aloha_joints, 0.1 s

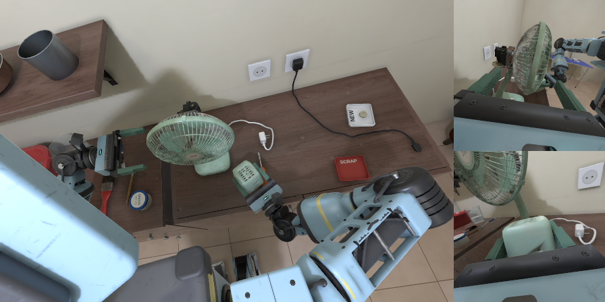R joints 95 71 -144 133 -78 -74 -51, 375 -265 109, 94 35 1, 35 -94 2, 75. L joints 66 25 -35 98 -65 62 -54, 490 4 289, -10 -99 -7, -100 10 0, 110. Torso joints 443. Base. Camera 170 -266 786, 42 6 -91, -26 -95 -18
[1.156, 0.431, -0.605, 1.708, -1.141, 1.083, -0.949, 1.00, 1.661, 1.239, -2.505, 2.317, -1.359, -1.294, -0.885, 0.69, 0.443, 0.000, 0.000, 0.000]

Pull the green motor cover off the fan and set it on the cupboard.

[1.153, 0.431, -0.605, 1.708, -1.140, 1.084, -0.950, 1.00, 1.433, 1.018, -2.419, 2.294, -1.391, -1.596, -1.025, 0.61, 0.443, 0.000, 0.000, 0.000]
